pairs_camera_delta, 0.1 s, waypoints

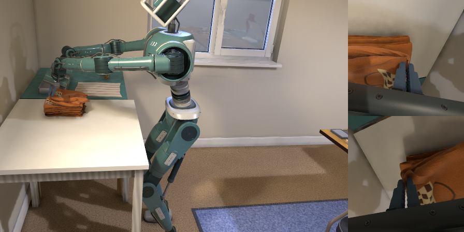R -686 -175 1855, -43 89 15, 88 37 29, 6. L -657 -118 1727, -47 70 54, -88 -38 -28, 4. Base. Camera 1526, 8 -92 -39

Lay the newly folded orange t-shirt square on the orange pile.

R: position x=-1 y=+4 z=+0 rotation rx=+0.0 ry=+0.0 rz=-0.3 grip=-1 | L: position x=-1 y=+2 z=+1 rotation rx=+0.1 ry=-0.1 rz=-0.3 grip=-4 | base forward=+0 left=+0 turn_left=+0.0
